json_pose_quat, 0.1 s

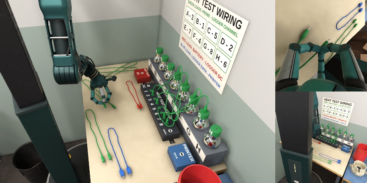R 184 0 46, -8 -61 -79, -91 -27 31, 0, tips 0 -10 137, 5 3 134, -9 5 137. Base. Camera -55 -745 797, 39 65 -65, 86 -51 1
{"arm": {"position": [0.184, 0.000, 0.046], "rotation": [0.292, 0.785, -0.527, 0.145], "gripper": 0.000, "thumb": [0.000, -0.010, 0.137], "index": [0.005, 0.003, 0.134], "middle": [-0.009, 0.005, 0.137]}, "base": [0.000, 0.000, 0.000]}

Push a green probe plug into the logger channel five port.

{"arm": {"position": [0.189, -0.002, 0.062], "rotation": [0.286, 0.768, -0.551, 0.156], "gripper": 0.002, "thumb": [0.000, 0.005, 0.124], "index": [-0.010, -0.006, 0.120], "middle": [0.010, -0.006, 0.119]}}
